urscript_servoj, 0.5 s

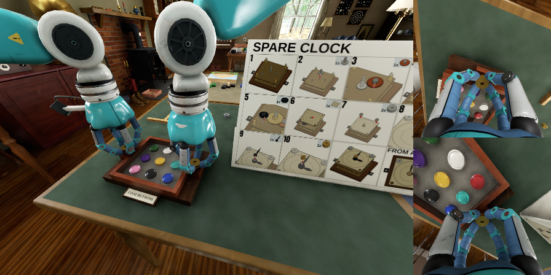R joints 94 23 -103 99 90 -60 -151, 371 -25 50, -1 -1 -100, -44 -90 1, 18, tips 0 -14 122, 15 0 121, 0 17 122, -16 0 121. L joints 66 37 -71 95 -107 84 109, 449 136 49, 0 0 -100, 77 64 0, 17, tips 0 16 122, 15 0 123, 0 -14 122, -15 0 122. Torso joints 446. Base. Head -10 37. Camera 163 -15 272, 79 -14 -60, -17 -98 0
servoj([1.6417, 0.3946, -1.8064, 1.7222, 1.5750, -1.0416, -2.6306]) # right
rq_move(219) # right
set_thumb([0.000, -0.014, 0.122]) # right
set_index([0.015, 0.000, 0.121]) # right
set_middle([0.000, 0.017, 0.122]) # right
set_ring([-0.016, 0.000, 0.121]) # right
servoj([1.1445, 0.6528, -1.2456, 1.6532, -1.8728, 1.4738, 1.8958]) # left
rq_move(221) # left
set_thumb([0.000, 0.016, 0.122]) # left
set_index([0.015, 0.000, 0.123]) # left
set_middle([0.000, -0.014, 0.122]) # left
set_ring([-0.015, 0.000, 0.122]) # left
set_torso([0.446])
set_base([0.000, 0.000, 0.0000])
set_head([-0.1750, 0.6459])

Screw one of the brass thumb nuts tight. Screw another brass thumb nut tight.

servoj([1.6644, 0.4027, -1.8139, 1.7369, 1.5885, -1.0269, -1.5667]) # right
rq_move(250) # right
set_thumb([0.000, -0.005, 0.117]) # right
set_index([0.008, 0.000, 0.117]) # right
set_middle([0.000, 0.007, 0.117]) # right
set_ring([-0.008, 0.000, 0.117]) # right
servoj([1.2278, 0.6791, -1.3430, 1.6645, -1.8059, 1.4065, 0.8696]) # left
rq_move(252) # left
set_thumb([0.000, 0.002, 0.115]) # left
set_index([-0.005, 0.000, 0.111]) # left
set_middle([0.000, 0.005, 0.110]) # left
set_ring([0.005, 0.000, 0.111]) # left
set_torso([0.440])
